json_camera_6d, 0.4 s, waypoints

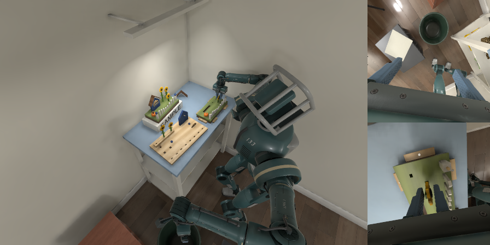R 295 -210 1461, 5 67 74, 79 43 -44, 22. L 3 421 726, 6 66 75, -7 -75 66, 110. Base. Camera 1060, -6 -66 -75
{"right": {"position": [0.295, -0.210, 1.461], "rotation": [0.615, -0.607, 0.502, 0.787, 0.431, -0.442], "gripper": 0.022}, "left": {"position": [0.003, 0.421, 0.726], "rotation": [-0.996, 0.089, -0.004, -0.069, -0.745, 0.663], "gripper": 0.110}, "base": [0.000, 0.000, 0.000]}

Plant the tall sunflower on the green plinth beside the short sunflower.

{"right": {"position": [0.292, -0.236, 1.428], "rotation": [0.616, -0.607, 0.502, 0.786, 0.431, -0.442], "gripper": 0.022}, "left": {"position": [0.003, 0.421, 0.726], "rotation": [-0.996, 0.089, -0.004, -0.069, -0.745, 0.663], "gripper": 0.110}, "base": [0.000, 0.000, 0.000]}
